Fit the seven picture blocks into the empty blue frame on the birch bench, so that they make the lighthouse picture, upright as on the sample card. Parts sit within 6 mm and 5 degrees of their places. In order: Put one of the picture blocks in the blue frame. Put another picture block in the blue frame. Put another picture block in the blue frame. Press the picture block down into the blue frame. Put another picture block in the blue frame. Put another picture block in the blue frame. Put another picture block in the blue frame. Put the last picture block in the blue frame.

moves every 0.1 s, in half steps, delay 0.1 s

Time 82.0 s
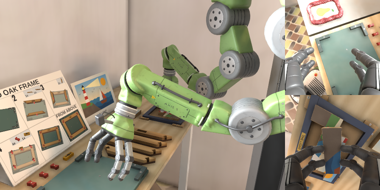C520 R541626566500600501400500501033t518476631i518524630m482524630r482476630e576583499 L480609403466588467431500572091t518554647i518447647m482446647r482554647e572571398

R562516486499552498500
R545520489499536498500
R525520493499520498500
R512516497499508498500
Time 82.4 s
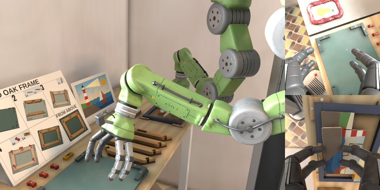C520 R555630563499600501408499540033t518476631i518524630m482524630r482476630e579587492 L480609402466588467431500572091t518554647i518447647m482446647r482554647e572571398

hold
hold
R502498499
hold
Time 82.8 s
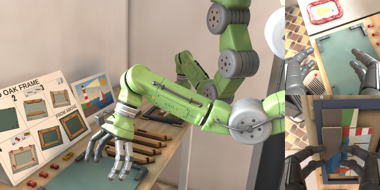C520 R556632563500600500409500541033t518476631i518524630m482524630r482476630e579587492 L480609402466588467431500572091t518554647i518447647m482446647r482554647e572571398

hold
hold
hold
R501498502
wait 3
R505502502500502500500
R507506506
